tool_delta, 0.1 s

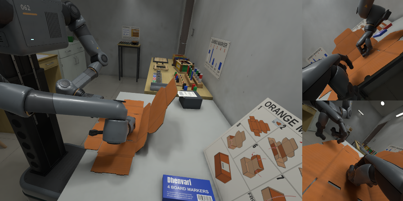R -79 454 521, 6 94 33, 13 -34 93, 0, tips 37 65 100, 25 43 64, 6 40 64, -13 38 60. L -210 428 614, 46 89 -3, -88 47 5, 33, tips 17 -13 110, 27 -80 112, 6 -44 75, -13 -40 67. Base. Camera 1249, 4 47 88, 100 -8 0

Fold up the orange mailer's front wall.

R500496510501500500500t497499501i500499500m500500501r500499500 L499504516500500500499t500500500i500500500m500501500r500500500 B500500500
